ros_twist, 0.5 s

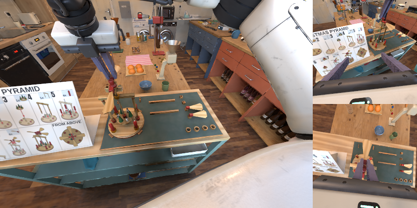R 519 6 295, 37 -9 -93, -23 -97 0, 13. L 306 345 261, 65 -51 -56, -54 -83 12, 128. Base. Head -21 47. Camera 145 -28 497, 64 -24 -73, -35 -94 0

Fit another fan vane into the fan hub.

right_twist: {linear: {x: 0.008, y: -0.003, z: -0.022}, angular: {x: 0.00, y: 0.00, z: 0.00}}
right_gripper: {position: 0.000}
left_twist: {linear: {x: 0.000, y: 0.000, z: 0.000}, angular: {x: 0.00, y: 0.00, z: 0.00}}
left_gripper: {position: 0.128}
cmd_vel: {linear: {x: 0.000, y: 0.000}, angular: {z: 0.000}}
head: {pan: 0.00, tilt: 0.00}
